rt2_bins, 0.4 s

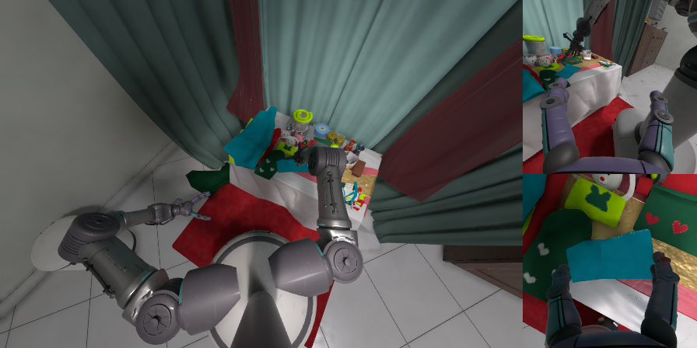R 467 -301 88, 47 -11 -87, -22 -97 0, 83, tips 0 -50 96, 8 49 97, -8 49 97. L 286 126 201, -7 -99 -7, -99 7 8, 83, tips 0 50 96, 8 -49 97, -8 -49 97. Camera 43 -16 824, 46 -12 -88, -25 -97 0

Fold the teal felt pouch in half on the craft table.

0 133 123 78 121 141 143 11 128 133 129 128 124 129 128 124 129 128 128 128 128 128 128 0 128 128 128 128 128 128 128 128 128
